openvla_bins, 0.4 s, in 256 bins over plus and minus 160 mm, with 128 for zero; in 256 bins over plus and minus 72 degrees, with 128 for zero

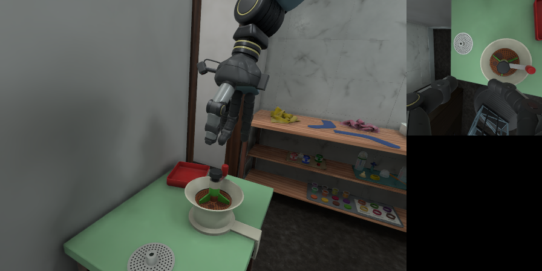R 35 -1 471, -31 95 7, 39 6 92, 51, tips 0 -41 175, 30 124 158, 0 34 177, -30 124 158. Base. Camera 1216, 6 -94 -33

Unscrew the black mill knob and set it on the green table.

130 138 153 136 153 119 94 128 128 128 128 127 128 128 128 128 128 127 128 128 128 128
